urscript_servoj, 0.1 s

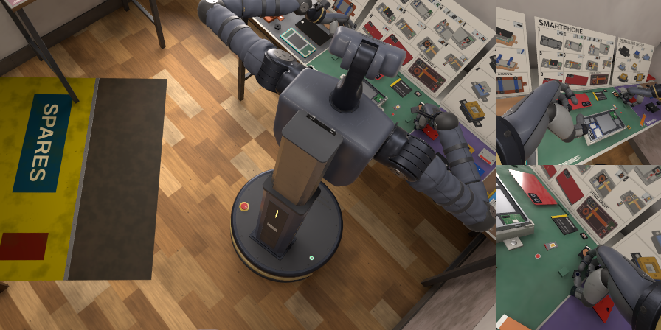R joints 19 58 -38 126 40 -62 40, 442 -199 801, -4 14 -99, 96 28 0, 4, tips 17 33 106, 18 61 107, 7 44 70, -10 40 63, -21 39 57. L joints 59 78 -68 121 109 -30 29, 451 166 962, -19 -75 -63, -97 24 0, 12, tips 17 -28 107, 17 -66 108, 6 -44 74, -10 -40 66, -21 -39 60. Torso joints 642. Base. Camera -596 -141 2164, 33 22 -92, 62 -79 4
servoj([0.3291, 1.0121, -0.6707, 2.2078, 0.7068, -1.0738, 0.7019]) # right
rq_move(243) # right
set_thumb([0.017, 0.033, 0.106]) # right
set_index([0.018, 0.061, 0.107]) # right
set_middle([0.007, 0.044, 0.070]) # right
set_ring([-0.010, 0.040, 0.063]) # right
set_little([-0.021, 0.039, 0.057]) # right
servoj([1.0222, 1.3539, -1.1937, 2.1191, 1.9103, -0.5317, 0.5078]) # left
rq_move(223) # left
set_thumb([0.017, -0.028, 0.107]) # left
set_index([0.017, -0.066, 0.108]) # left
set_middle([0.006, -0.044, 0.074]) # left
set_ring([-0.010, -0.040, 0.066]) # left
set_little([-0.021, -0.039, 0.060]) # left
set_torso([0.642])
set_base([0.000, 0.000, 0.0000])

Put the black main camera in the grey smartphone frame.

rq_move(255) # right
set_thumb([0.017, 0.036, 0.105]) # right
set_index([0.018, 0.058, 0.106]) # right
set_middle([0.007, 0.044, 0.068]) # right
set_ring([-0.010, 0.040, 0.060]) # right
set_little([-0.021, 0.040, 0.055]) # right
rq_move(224) # left
set_thumb([0.018, -0.027, 0.107]) # left
set_base([0.000, 0.000, 0.0002])
